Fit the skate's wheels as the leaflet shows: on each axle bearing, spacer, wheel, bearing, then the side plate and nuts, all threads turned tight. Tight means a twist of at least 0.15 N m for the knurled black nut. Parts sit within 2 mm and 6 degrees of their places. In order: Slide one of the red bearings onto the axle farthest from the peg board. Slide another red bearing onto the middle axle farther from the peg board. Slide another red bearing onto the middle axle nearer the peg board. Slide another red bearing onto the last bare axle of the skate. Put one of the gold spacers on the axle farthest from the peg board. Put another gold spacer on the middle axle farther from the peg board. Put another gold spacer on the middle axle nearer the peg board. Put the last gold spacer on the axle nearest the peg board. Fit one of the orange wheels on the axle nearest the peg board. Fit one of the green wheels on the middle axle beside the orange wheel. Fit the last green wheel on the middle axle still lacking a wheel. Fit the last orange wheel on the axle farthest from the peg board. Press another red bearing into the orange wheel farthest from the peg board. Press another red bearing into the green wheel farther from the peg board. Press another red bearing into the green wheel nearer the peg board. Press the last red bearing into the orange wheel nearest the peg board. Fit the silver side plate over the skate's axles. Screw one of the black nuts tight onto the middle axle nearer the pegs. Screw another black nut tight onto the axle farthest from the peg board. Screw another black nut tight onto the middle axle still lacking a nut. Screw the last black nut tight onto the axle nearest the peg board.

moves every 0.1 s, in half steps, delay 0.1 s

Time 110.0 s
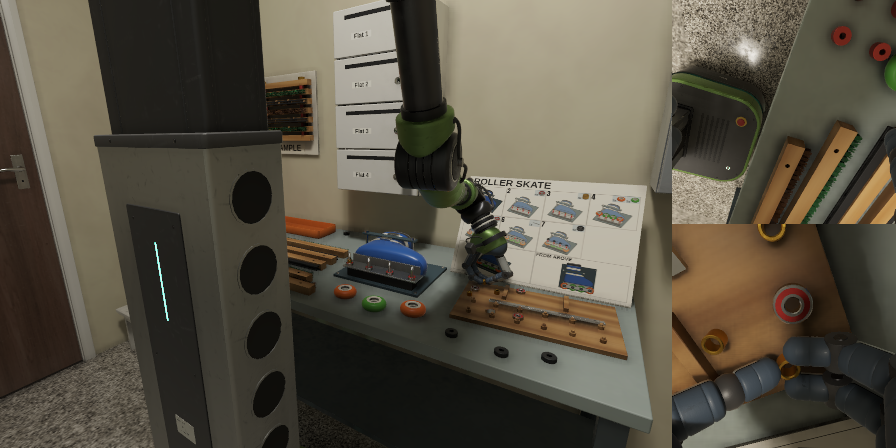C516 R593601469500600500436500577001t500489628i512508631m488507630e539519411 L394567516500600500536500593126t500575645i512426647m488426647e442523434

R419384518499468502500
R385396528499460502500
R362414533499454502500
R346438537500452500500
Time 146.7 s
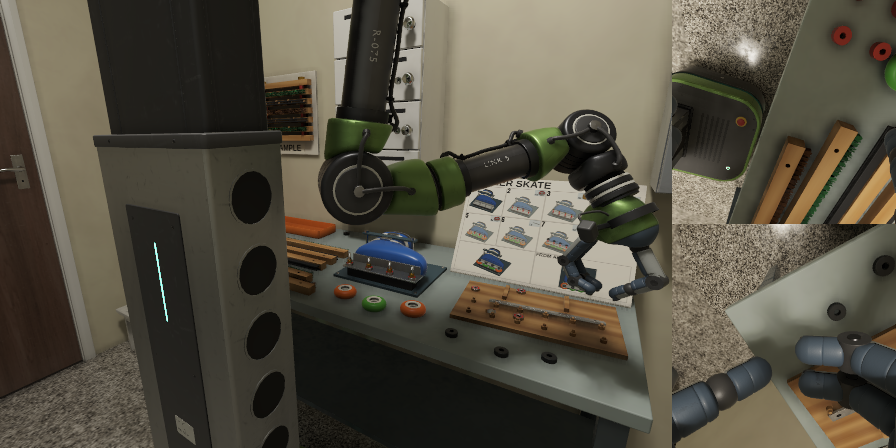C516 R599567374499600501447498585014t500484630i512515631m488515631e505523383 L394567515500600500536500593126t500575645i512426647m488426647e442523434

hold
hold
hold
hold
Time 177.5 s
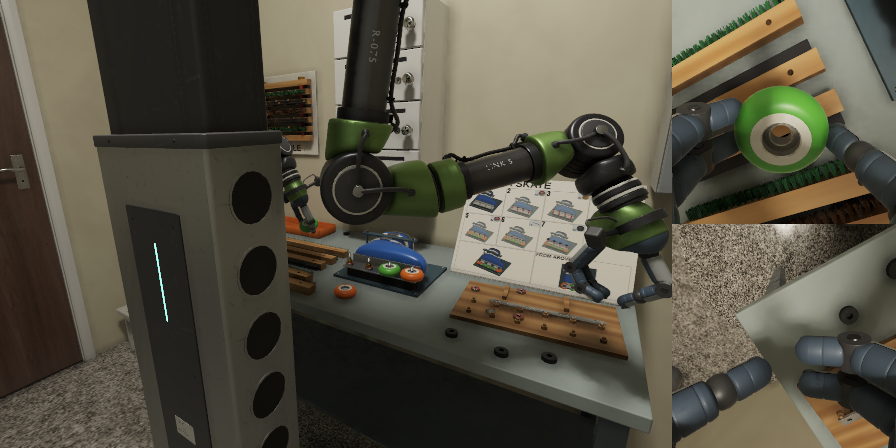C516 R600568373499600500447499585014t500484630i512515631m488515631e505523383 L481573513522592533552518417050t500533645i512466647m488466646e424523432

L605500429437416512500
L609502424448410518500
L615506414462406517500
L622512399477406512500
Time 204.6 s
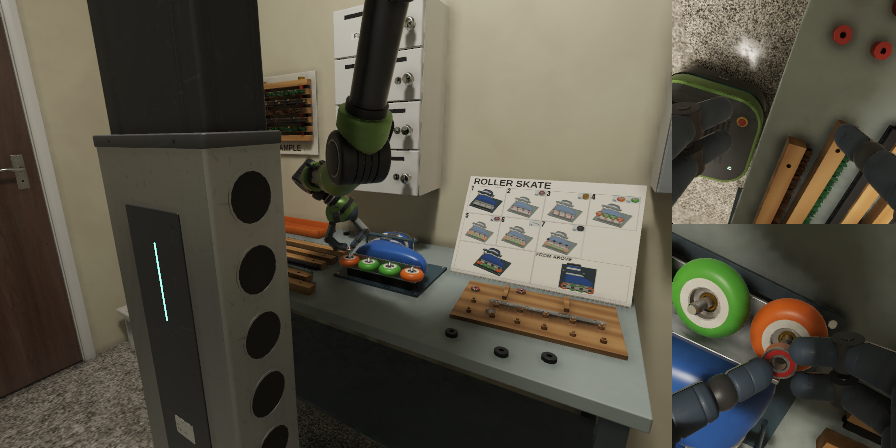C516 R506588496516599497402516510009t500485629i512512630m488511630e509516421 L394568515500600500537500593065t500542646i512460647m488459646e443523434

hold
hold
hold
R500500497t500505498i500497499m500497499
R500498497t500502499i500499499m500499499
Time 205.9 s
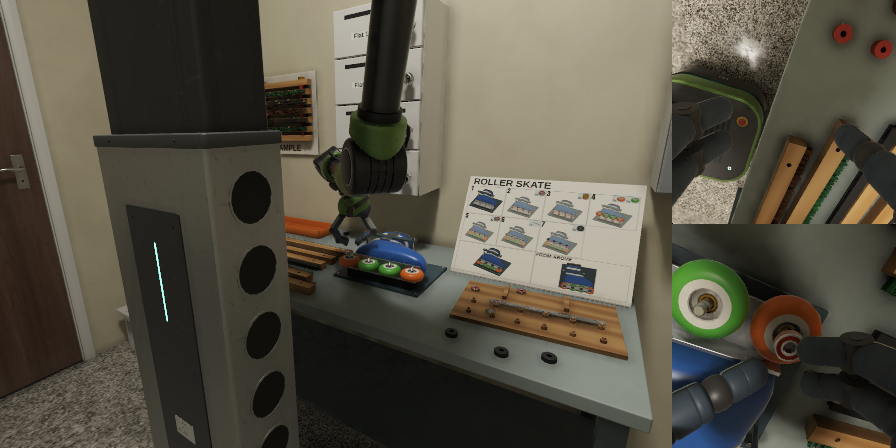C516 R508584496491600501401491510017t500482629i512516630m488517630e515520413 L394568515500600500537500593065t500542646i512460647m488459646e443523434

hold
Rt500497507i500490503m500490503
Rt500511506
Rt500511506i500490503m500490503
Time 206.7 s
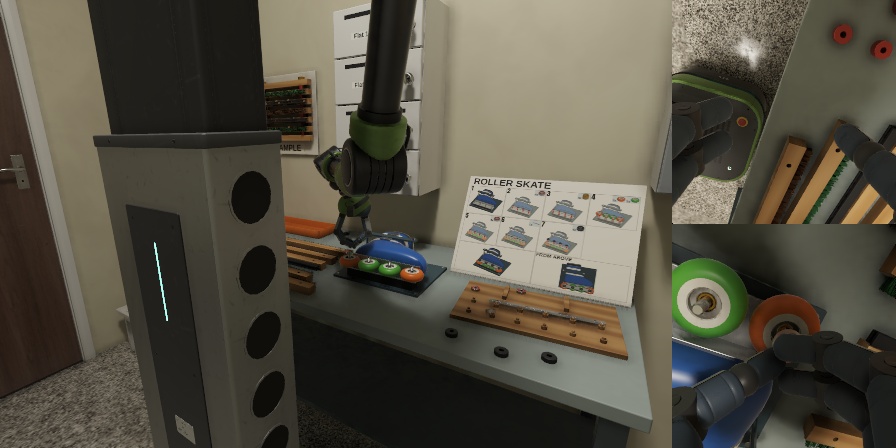C516 R508584496491600501401491509000t500493641i512502636m488502636e515520413 L394568515500600500537500593065t500542646i512460647m488459646e443523434

Ri500501505m500501505
Rt500499502i500503505m500503505
Ri500505506m500505506
Ri500505505m500506505
Rm500504504
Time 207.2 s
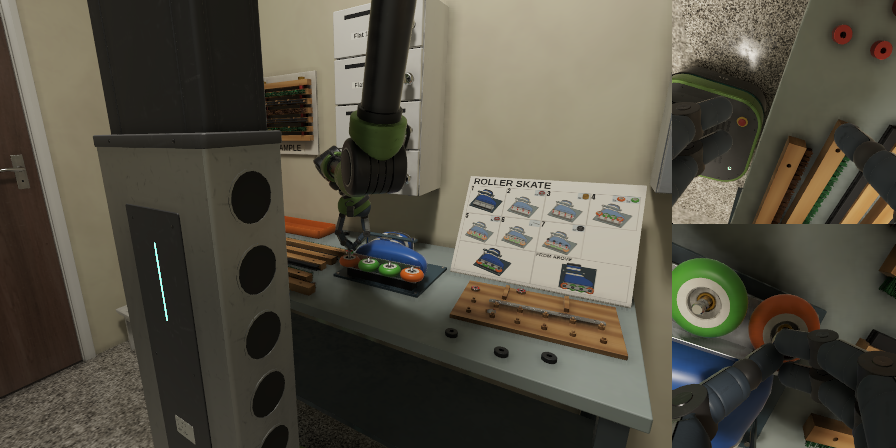C516 R508584496491600501401491509000t500491645i512504643m488504643e515520413 L394568515500600500537500593065t500542646i512460647m488459646e443523434

hold
hold
R500504497
R500512497
R500516497
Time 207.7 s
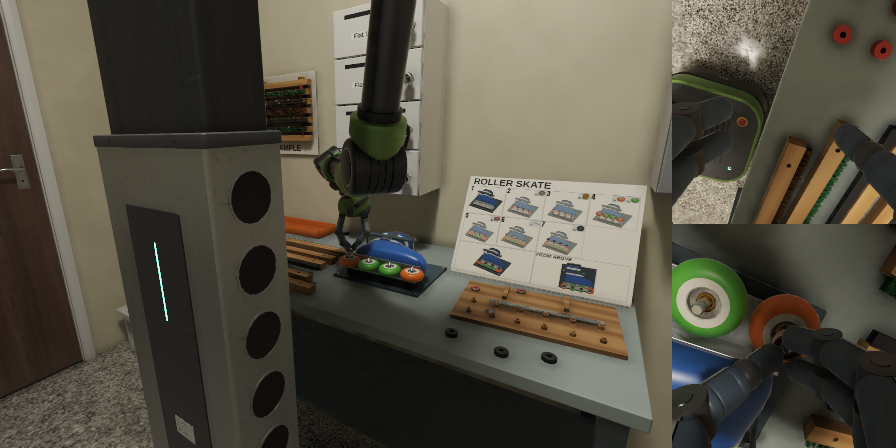C516 R508584496491600501401491509000t500491645i512508646m488508647e515520413 L394568515500600500537500593065t500542646i512460647m488459646e443523434

R501520496
R503526497i500501501
R503530497i500502501
R503532497i500503502m500502501
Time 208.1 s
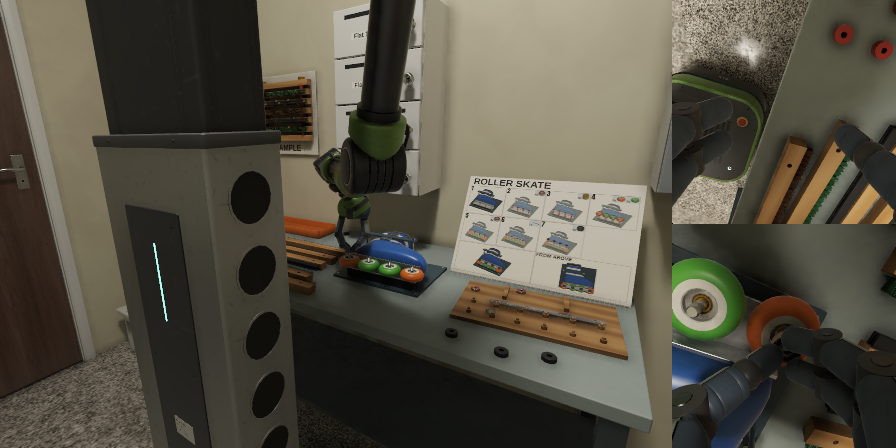C516 R508586496491600501401491509000t500491645i512507646m488508646e515520414 L394568515500600500537500593065t500542646i512460647m488459646e443523434

R501532496
R501532496500502497500i500504503m500502502
R501530496498500493500
R501530496498500490500
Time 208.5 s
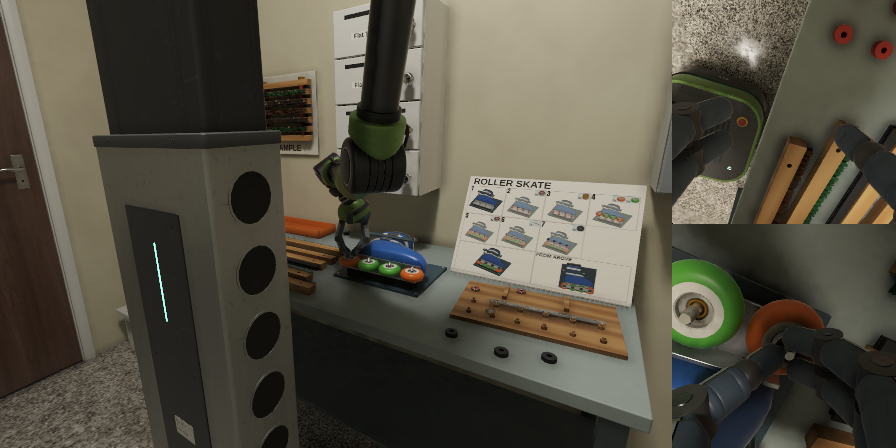C516 R508589496491600501401491510000t500491645i512508647m488508647e515520414 L394568515500600500537500593065t500542646i512460647m488459646e443523434

R501530496498500490500
R501530496499500492500i500501500m500500499
Rm500501500
Rt500499501i500502501
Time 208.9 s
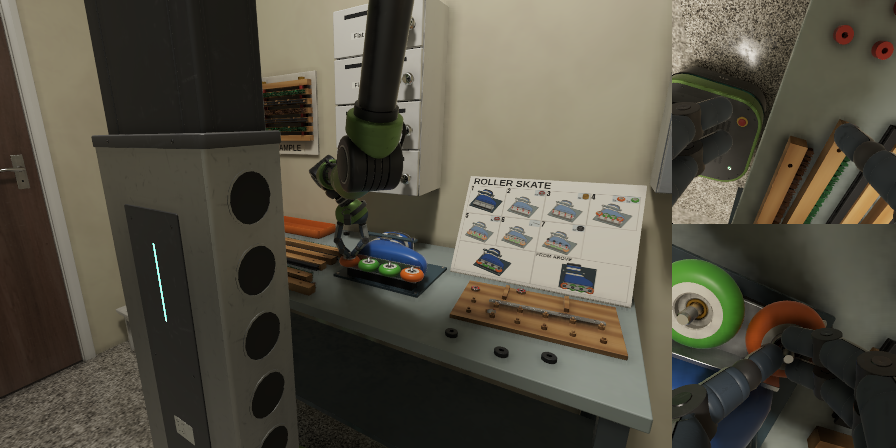C516 R507589496497600501401497510000t500491645i512508646m488508646e514519416 L393568515500600500537500593065t500542646i512460647m488459646e443523434

Rt500499502i500502502m500502502
Ri500502503m500502503
Rt500498503i500502504m500502504
R502526494t500484503i500515501m500515501
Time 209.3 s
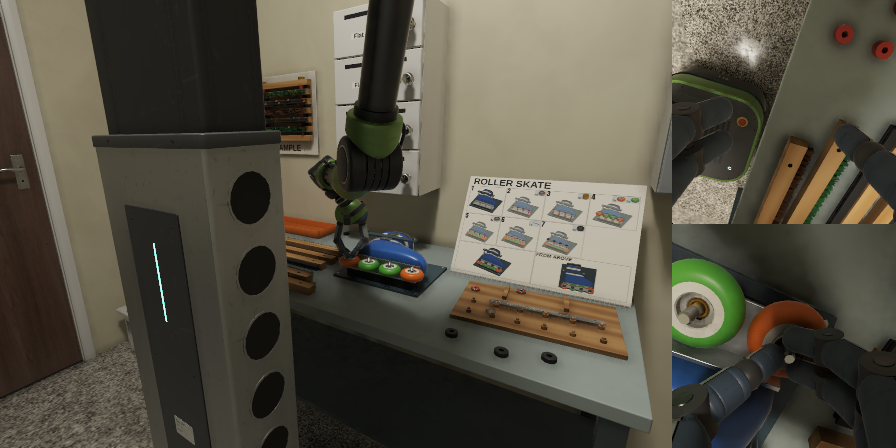C516 R507589496497600501400497510000t500491646i512508646m488508646e514519416 L394568515500600500537500593065t500542646i512460647m488459646e443523434

R501516496498500499500t500463500i500524484m500524484
R501502496497500497500
R501484498498500496500i500517487
R500470500500500494500i500500495m500500495
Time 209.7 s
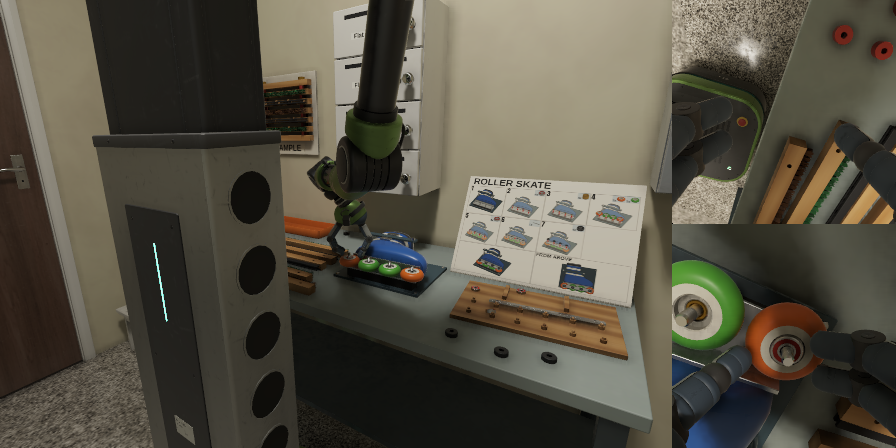C516 R507590496498600500400498510046t500463646i512526633m488526633e514519416 L394568515500600500537500593065t500542646i512460647m488459646e443523434

R498470499i500494499m500494499
R498482496t500500499i500497500m500497500
Rt500517496i500494498m500494498
Rt500503496i500497500m500497500
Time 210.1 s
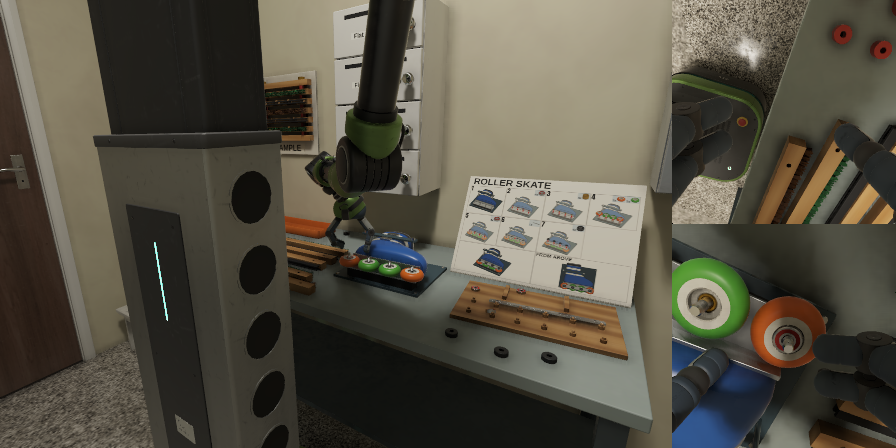C516 R507586496500600500400500510052t500456645i512524631m488524631e513519415 L394567515500600500537500593065t500542646i512460647m488459646e443523434

Rt500508485i500495500m500495500
Rt500504487i500496501m500496501
Rt500508489i500496500m500496500
Rt500510495i500497500m500497500
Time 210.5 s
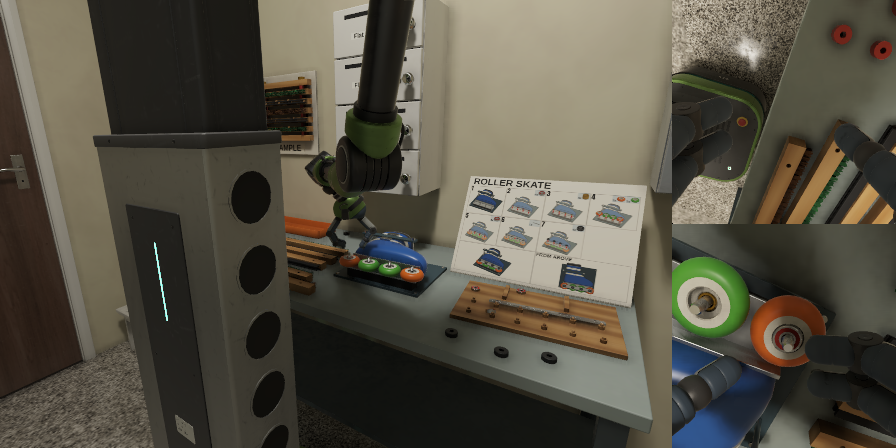C516 R507586496500600500400500510034t500468631i512519631m488519631e513519416 L394568515500600500537500593065t500542646i512460647m488459646e443523434

Rt500509498
Rt500508499
Rt500510494i500491496m500491496
Rt500502500i500499500m500499500
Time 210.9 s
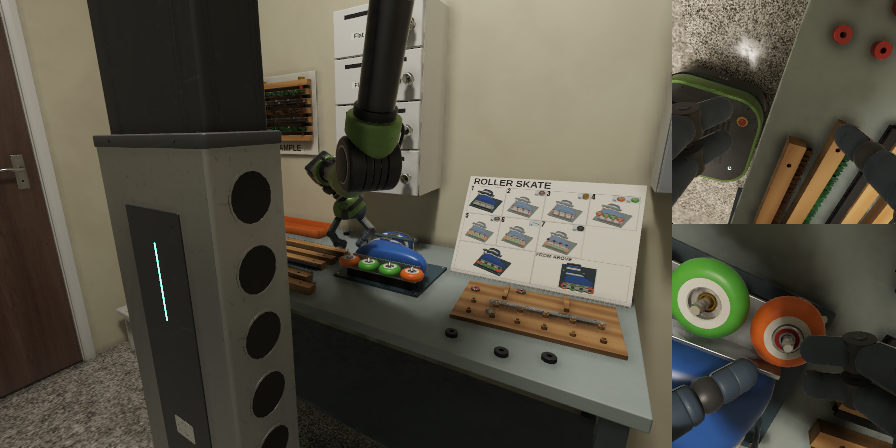C516 R507586496500600500400500510023t500477629i512517630m488517630e513519416 L394568515500600500537500593065t500542646i512460647m488459646e443523434

hold
R500490497500494500500t500499503i500503502m500503502
R501468498500480500500t500493508i500510508m500510508
R500446500501460498500t500481514i500518512m500518512
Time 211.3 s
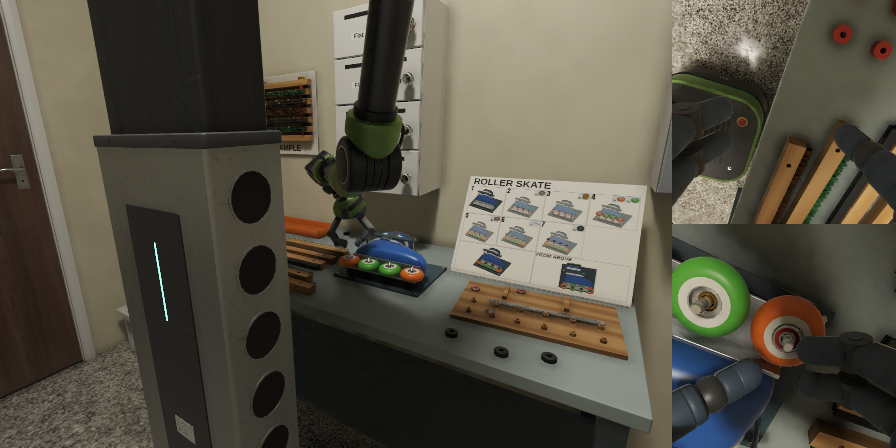C516 R507585496500600500400500508020t500479629i512516630m488516630e513519415 L394568515500600500537500593065t500542646i512460647m488459646e443523434

R502438504501436498500t500478514i500528515m500528515
R501440508501418496500t500484509
R504448517501408496500t500490505i500514505m500514505
R505458525504404495500t500495502
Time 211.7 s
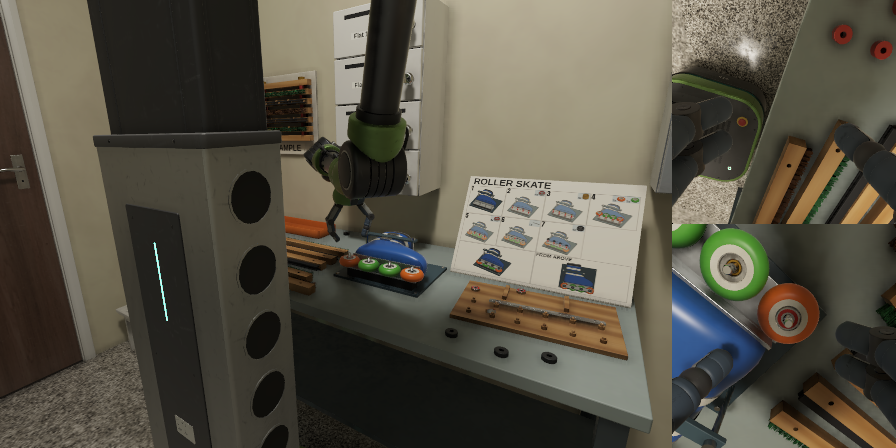C516 R507575498501600500404502471068t500457644i512542646m488542646e514521410 L394568515500600500537500593065t500542646i512460647m488459646e443523434

R506478534503404497500
R506502536504404495500
R507524532504406498500
R505540525506410500500
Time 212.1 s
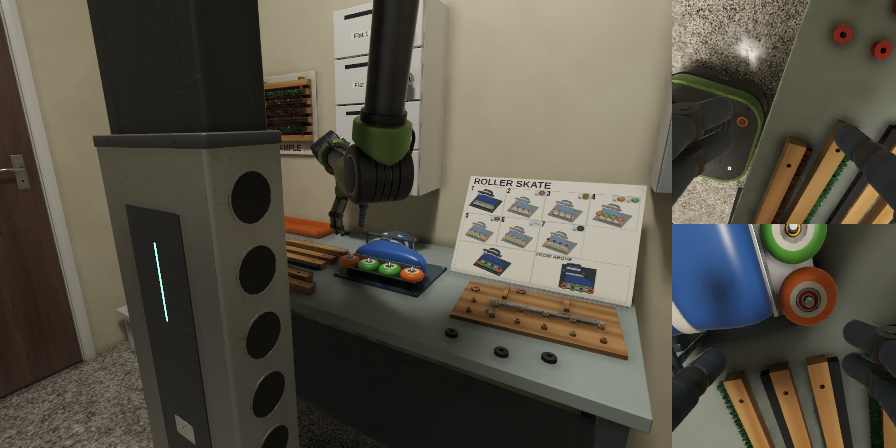C516 R508573504503600503441504420074t500454645i512545647m488545647e517522405 L394568515500600500537500593065t500542646i512460647m488459646e443523434

R505552515506418500500
R504556508506434500500
R502556501503460500500
R501548498503482500500
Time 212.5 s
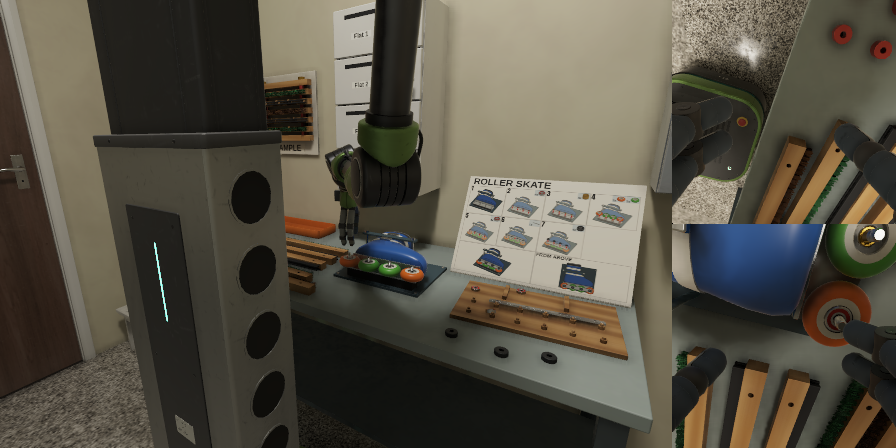C516 R509582507501600506478506403074t500454645i512545647m488545647e519523401 L394568515500600500537500593065t500542646i512460647m488459646e443523434

R500542497
R500534497
R500530497
R500526497
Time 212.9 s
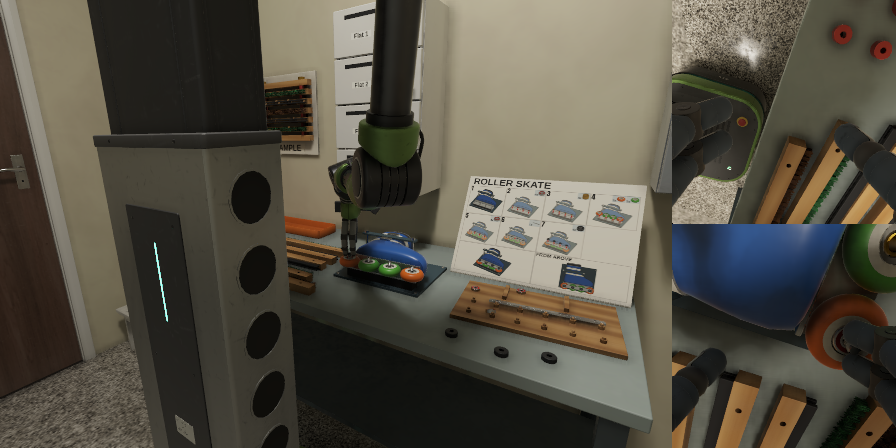C516 R509588507501600507480507402075t500454645i512546647m488546647e519523402 L394568515500600500537500593065t500542646i512460647m488459646e443523434

R498530496
R500536494
hold
R500524494
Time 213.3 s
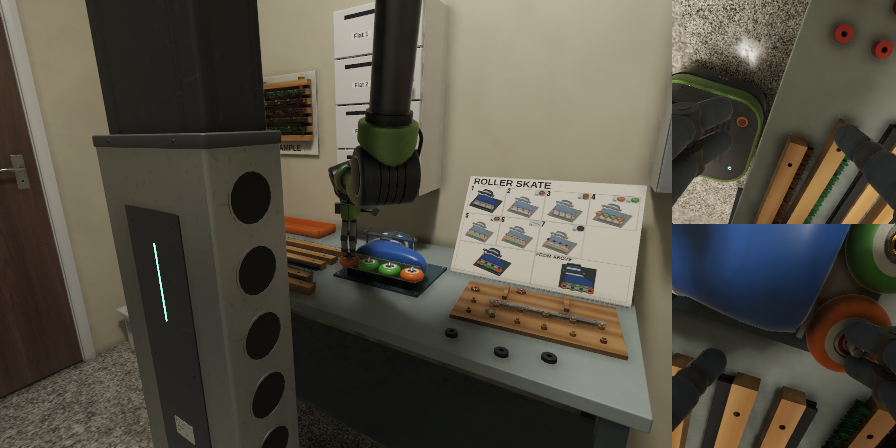C516 R509589507501600505481505402075t500454645i512546645m488546645e519523403 L394567515500600500537500593065t500542646i512460647m488459646e443523434

R501500496
R501478490
R498460477i500500502m500500502
R495452469i500500501m500500501
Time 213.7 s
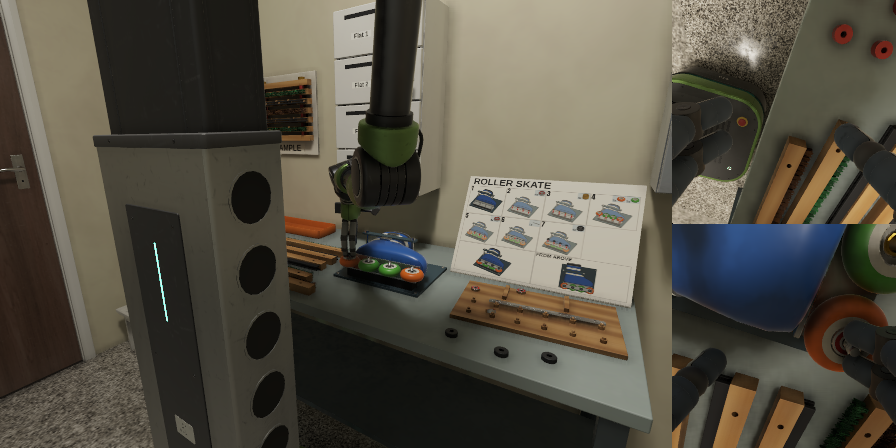C516 R509586506501600505480505402075t500454645i512546647m488546647e519523401 L394568516500600500537500593065t500542646i512460647m488459646e443523434

R495466472
Ri500500499m500500499
hold
hold
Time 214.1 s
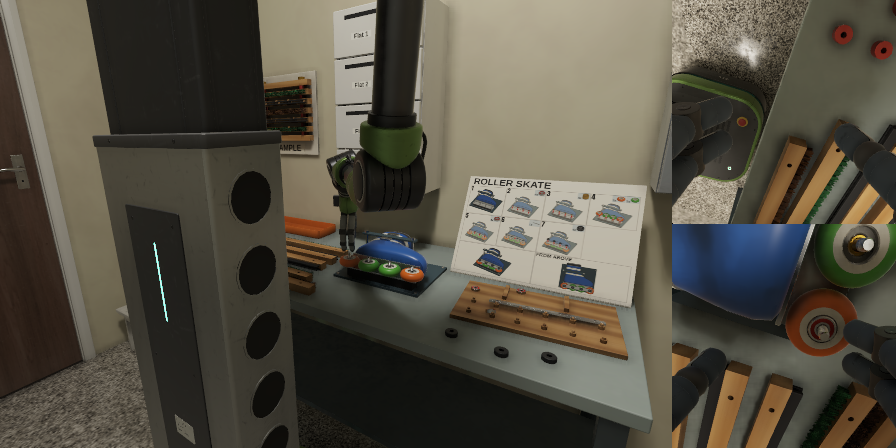C516 R508582503501600507480507402074t500454645i512545647m488545647e520524397 L394567515500600500537500593065t500542646i512460647m488459646e442523434

hold
hold
R516490472500506500500t500502498i500497498m500497498
R538482443500518500500t500511487i500489487m500489487
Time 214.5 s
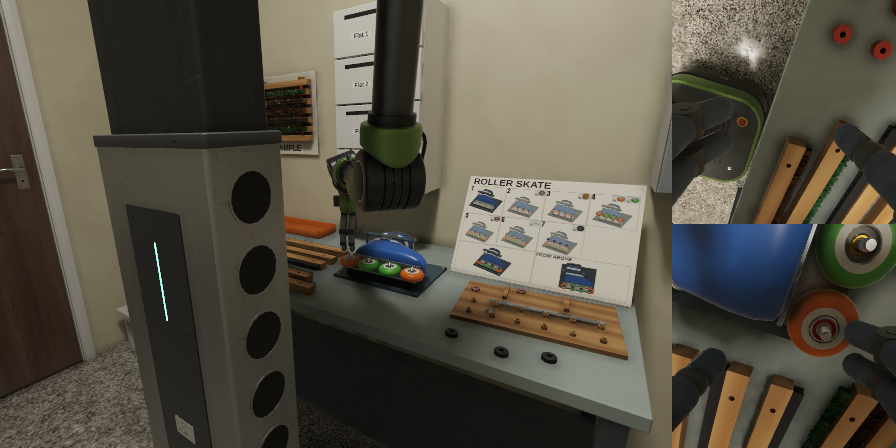C516 R508582503501600507480507402075t500454645i512545646m488545646e520524397 L394568515500600500537500593065t500542646i512460647m488459646e443523434

R570476415499544502500t500513484i500487484m500487484
R596476403497570500500t500512487i500489487m500489487
R614482403496590502500t500511493i500490494m500490494
R623490408496598502500t500511498i500489499m500489499
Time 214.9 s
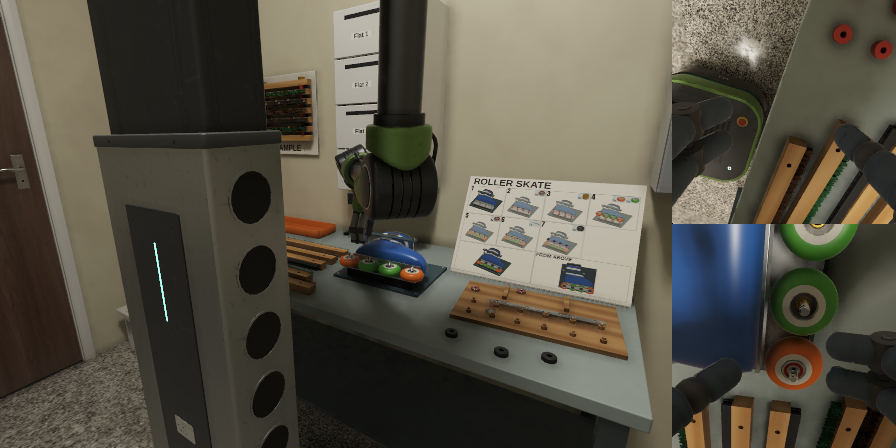C516 R523578488502600505448505415044t500469630i512530631m488530631e522525384 L394568515500600500537500593065t500542646i512460647m488459646e443523434

R628498417496600502500t500506500i500495500m500495500
R633502424497602500500t500505500i500495500m500495500
R636510429497602500500t500503499i500498499m500498499
R638516433497602500500t500509495i500493497m500493497
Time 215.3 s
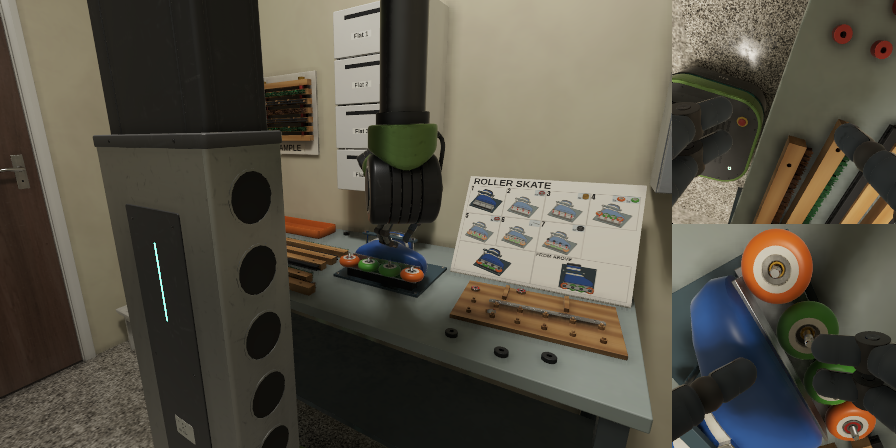C516 R542578476502600502413503451030t500476630i512523631m488523631e522525380 L394568515500600500537500593065t500542646i512460647m488459646e443523434

R640526440496602502500t500503499i500498499m500498499
R641534449497602503500t500508497i500494498m500494498
R643548461499600502500t500500502i500500501m500500501
R640560472499596502500t500497502
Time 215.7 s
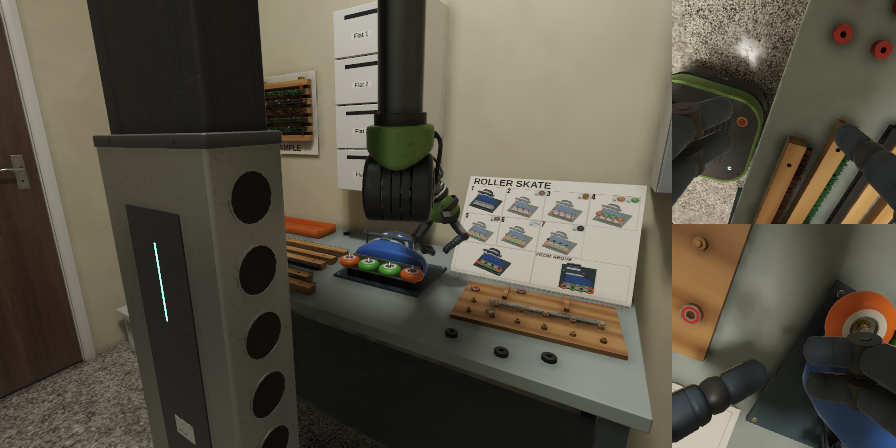C516 R568584465500600500401500516017t500484627i512518629m488518629e523525386 L394568515500600500537500593065t500542646i512460647m488459646e443523434

R619568486500574500500i500502502m500502502
R593564498500548500500
R554546504498522499500
R526522504
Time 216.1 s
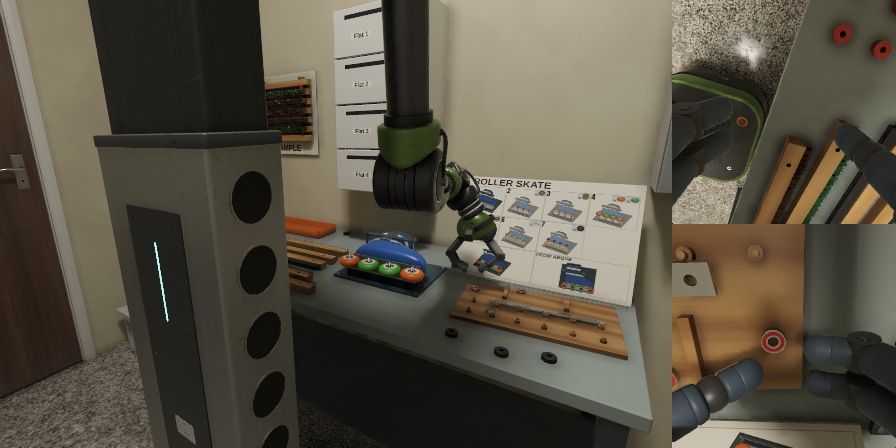C516 R586595464499600500412499548023t500479629i512520631m488519631e530523398 L394568515500600500537500593065t500542646i512460647m488459646e443523434

hold
hold
hold
R498520499
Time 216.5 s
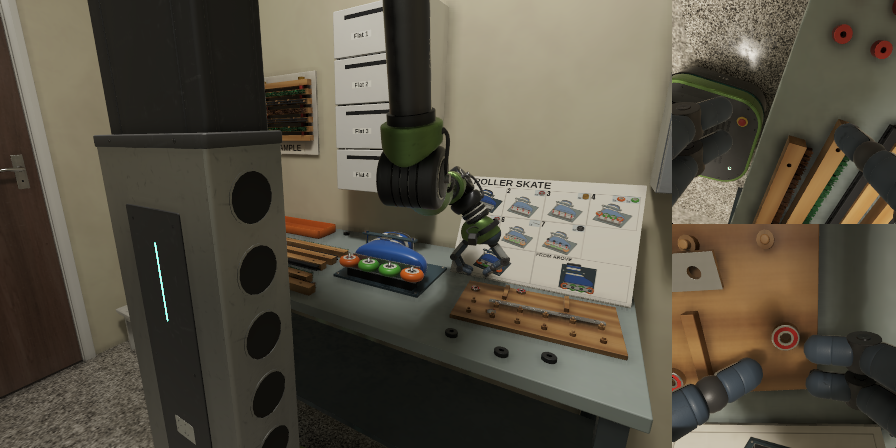C516 R586595464500600499413500549023t500479629i512520631m488520631e530523399 L394568515500600500537500593065t500542646i512460647m488459646e443523434

R499540502503500500500
R497552500
R498548499
R498538499
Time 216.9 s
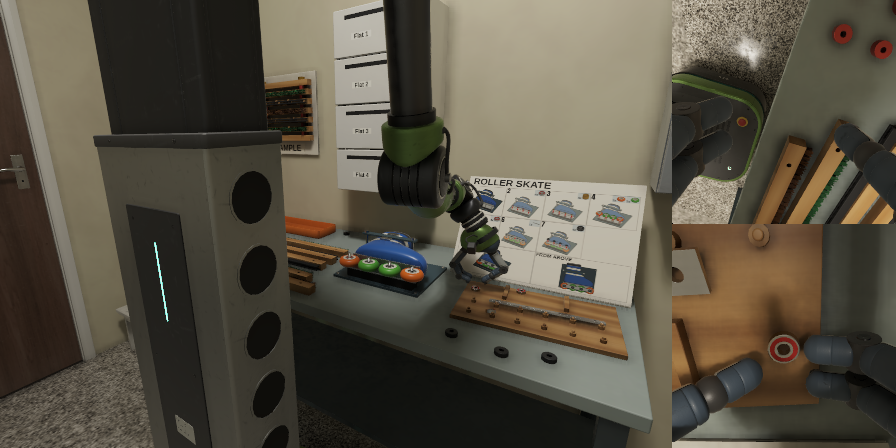C516 R586603465500600500413500549023t500479629i512520631m488520631e531523400 L394568515500600500537500593065t500542646i512460647m488459646e443523434

R498528499
hold
hold
hold
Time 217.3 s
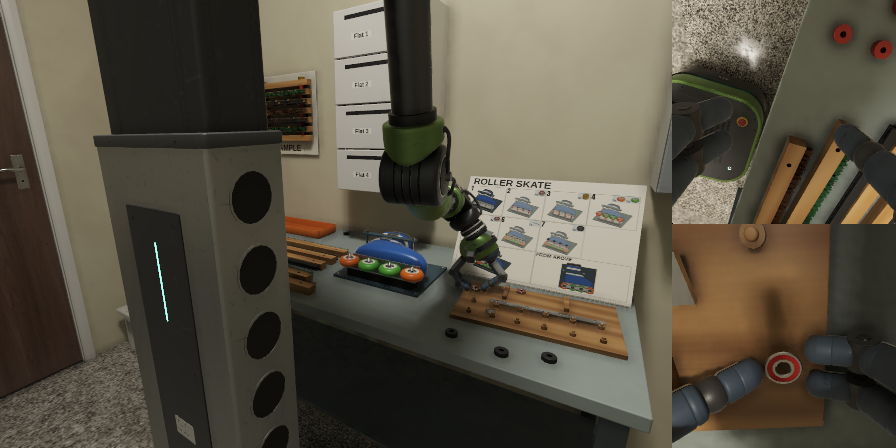C516 R586606465500600500413500549023t500479629i512520631m488520631e532523401 L394568515500600500537500593065t500542646i512460647m488459646e443523434

Rt500503501i500496500m500496500
Rt500504501i500495500m500495500
Ri500495500m500495500
R498504499t500505500i500495500m500495500
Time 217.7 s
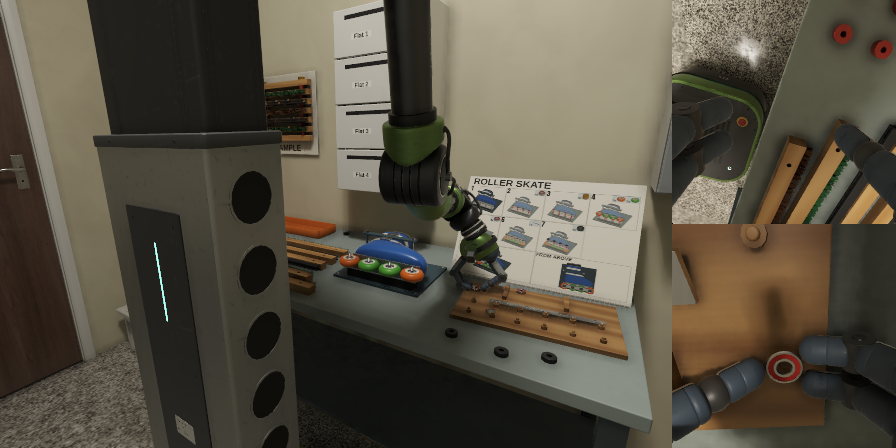C516 R586606465500600500413500549019t500481629i512516631m488516631e532523401 L394568515500600500537500593065t500542646i512460647m488459646e443523434

Rt500505500i500495500m500495500
Rt500505500i500495500m500495500
Rt500501500i500499500m500499500
Rt500503498i500498498m500498498
Rt500506496i500496497m500496497
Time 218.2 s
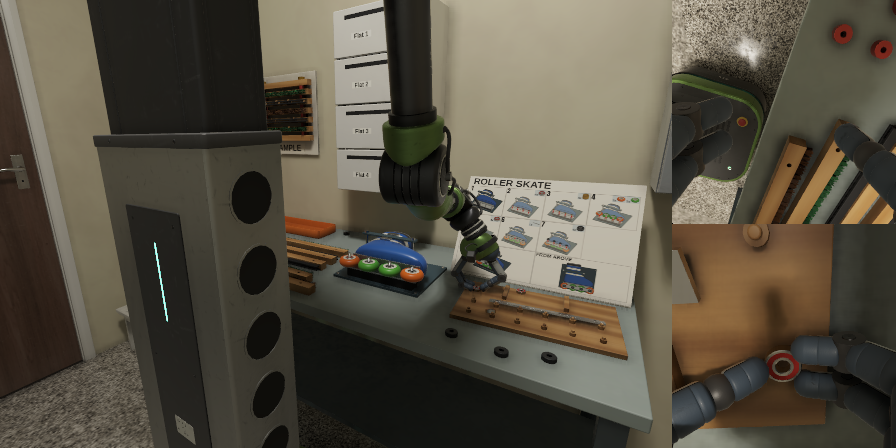C516 R586606465500600500413500549013t500482630i512513631m488513631e532523401 L394568515500600500537500593065t500542646i512460647m488459646e443523434

Rt500508496i500495497m500495497
R498498499
R498482499
R496458499
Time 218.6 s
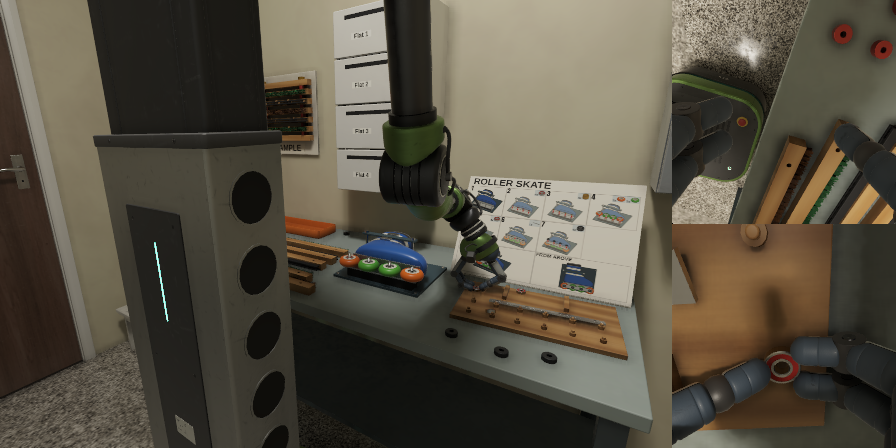C516 R586606465500600501413500549011t500485628i512512631m488512631e532523401 L394568515500600500537500593065t500542646i512460647m488459646e443523434

R480422504500496500500t500504499i500494497m500494497
R458392512500492500500
R420386524500484500500
R385396536500478500500t500506497
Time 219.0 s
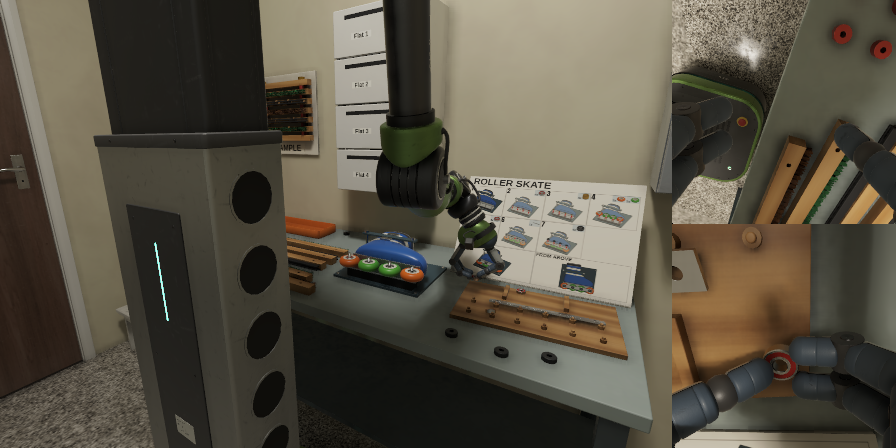C516 R582593466500600501411500547009t500485629i512511630m488511630e528524397 L394568515500600500537500593065t500542646i512460647m488459646e443523434

R357420544499474502500
R344442551499474502500
R337462553499474502500
R336476555499474502500
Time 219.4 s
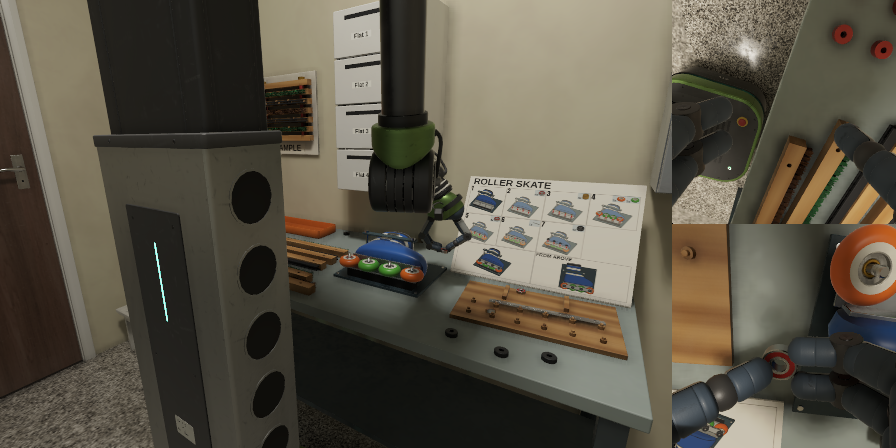C516 R563580473501600500406500535009t500485629i512511630m488511630e525524395 L394568515500600500537500593065t500542646i512460647m488459646e443523434

R334492553499474502500
R337504553500476503500
R356518546502480501500
R384526535502486501500
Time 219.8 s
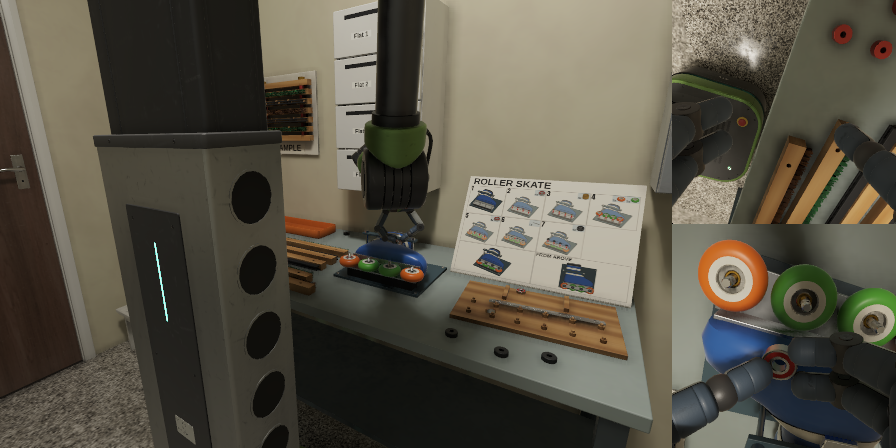C516 R535578482501600500402501521009t500485629i512511630m488511630e521523400 L394568515500600500537500593065t500542646i512460647m488459646e443523434

R428522520
R464512509
hold
hold
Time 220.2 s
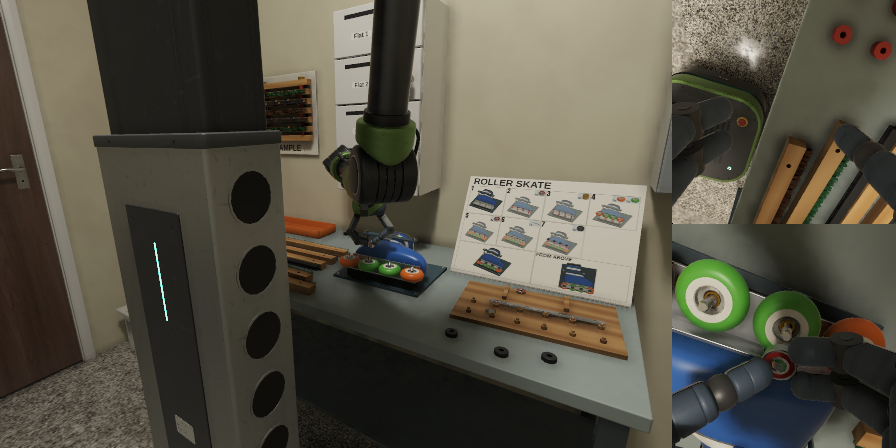C516 R520582487501600500401501515009t500485629i512511630m488511630e518522405 L394568515500600500537500593065t500542646i512460647m488459646e443523434

hold
R500508497501500493500
R498516496499500483500
R495524496499500476500
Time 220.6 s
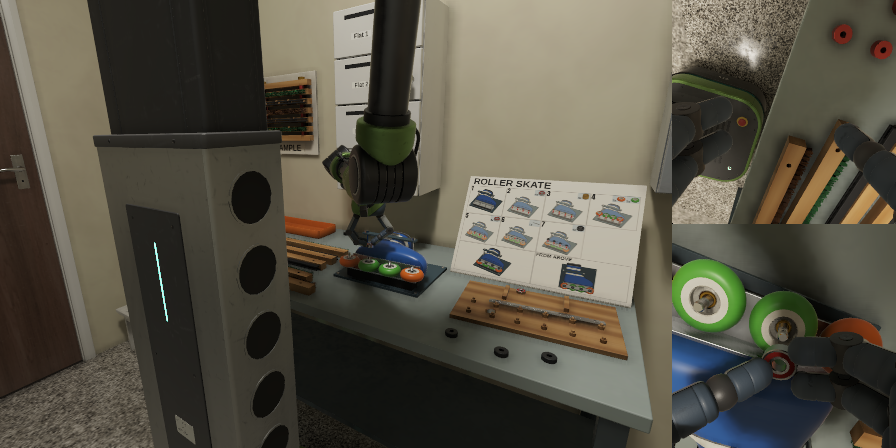C516 R520582487502600500401502515009t500485629i512511630m488511630e518522405 L394568515500600500537500593065t500542646i512460647m488459646e443523434

R495526496499500476500
R497526497501500483500
R498524496
R500520497
